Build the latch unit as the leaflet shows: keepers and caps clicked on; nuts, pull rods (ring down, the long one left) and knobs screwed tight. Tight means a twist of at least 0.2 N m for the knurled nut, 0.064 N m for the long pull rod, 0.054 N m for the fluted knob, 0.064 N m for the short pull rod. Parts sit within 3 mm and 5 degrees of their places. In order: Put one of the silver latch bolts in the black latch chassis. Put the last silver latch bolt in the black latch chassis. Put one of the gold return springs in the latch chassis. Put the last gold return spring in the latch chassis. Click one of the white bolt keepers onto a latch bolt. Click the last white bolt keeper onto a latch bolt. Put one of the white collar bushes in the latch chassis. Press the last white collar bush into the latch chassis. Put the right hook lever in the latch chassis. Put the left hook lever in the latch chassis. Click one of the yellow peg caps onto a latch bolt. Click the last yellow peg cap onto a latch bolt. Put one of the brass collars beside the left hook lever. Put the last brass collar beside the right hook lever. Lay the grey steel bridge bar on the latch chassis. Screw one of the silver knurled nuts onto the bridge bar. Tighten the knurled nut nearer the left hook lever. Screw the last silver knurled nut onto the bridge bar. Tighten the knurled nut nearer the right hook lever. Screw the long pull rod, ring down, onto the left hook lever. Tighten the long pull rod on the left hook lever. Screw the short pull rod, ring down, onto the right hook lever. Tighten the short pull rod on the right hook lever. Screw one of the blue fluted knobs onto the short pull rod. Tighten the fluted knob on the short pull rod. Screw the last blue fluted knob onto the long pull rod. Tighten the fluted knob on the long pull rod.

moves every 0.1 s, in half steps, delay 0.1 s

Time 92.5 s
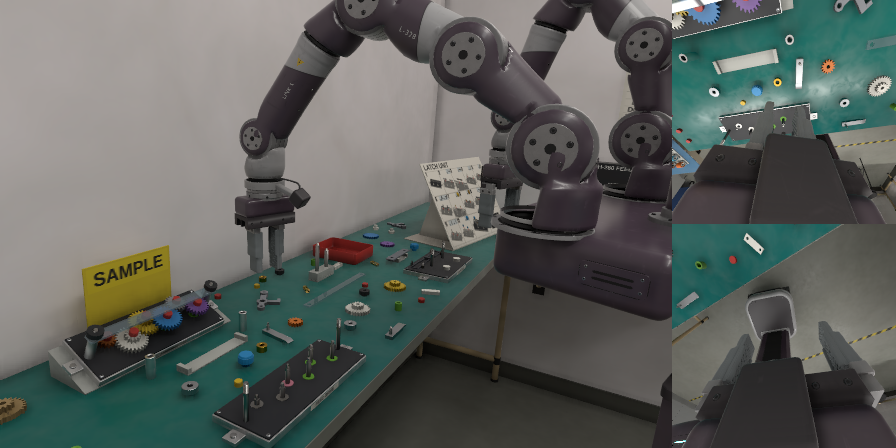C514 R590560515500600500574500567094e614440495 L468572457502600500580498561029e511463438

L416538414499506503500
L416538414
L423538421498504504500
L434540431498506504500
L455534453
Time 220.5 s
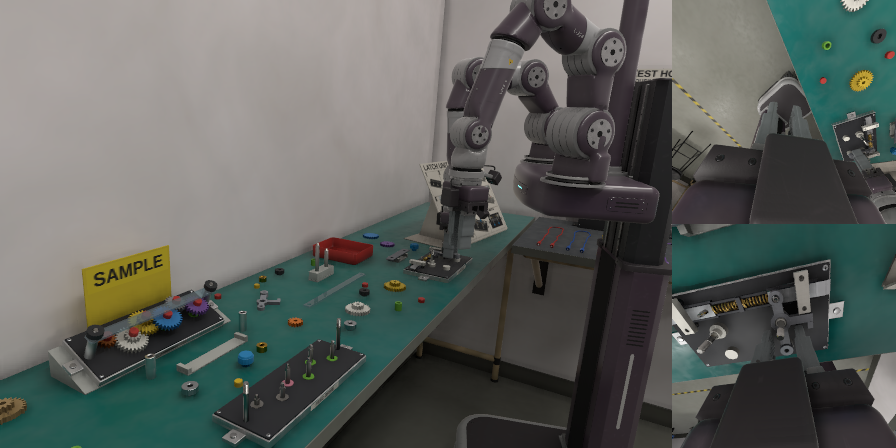C514 R585603591500600500552500585032e590476592 L567569497500600500462500593020e596449506

R503476501
R503458501
R503442501e519444504 Le501500502
R476436515500512500500e522444524
R438442540500530500500
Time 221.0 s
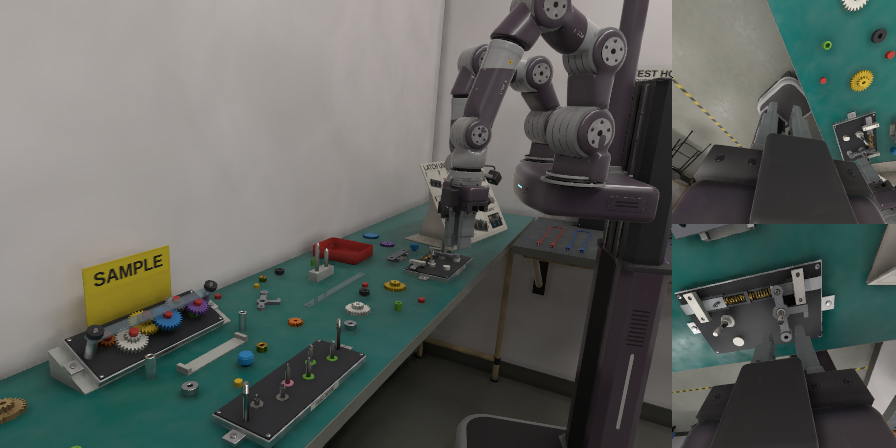C514 R585593591499600500553500585032e593468593 L567569497500600500462500593020e596449506

R411452558500540500500
R398464566500544500500
R394474568500544500500
R393474570501544502500
R396474567503542501500
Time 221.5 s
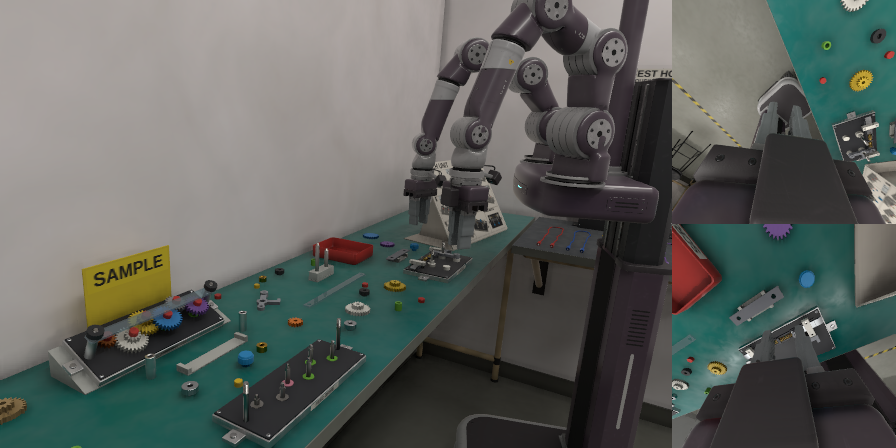C514 R559582607499600499581501559032e592463606 L566569497500600500462500593020e597450506

R404476562503538501500
R423482550501532502500
R447486536501522502500
R471492521501512502500
hold
